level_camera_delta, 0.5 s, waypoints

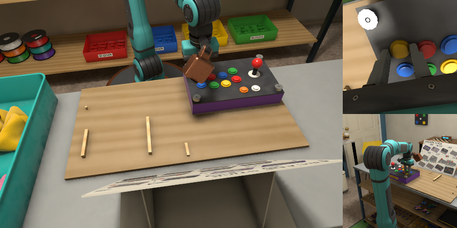R 66 519 639, 0 100 0, 99 0 12, 33. Camera 610, -4 75 66, 100 6 0

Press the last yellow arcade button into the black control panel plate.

R502492500500500500497
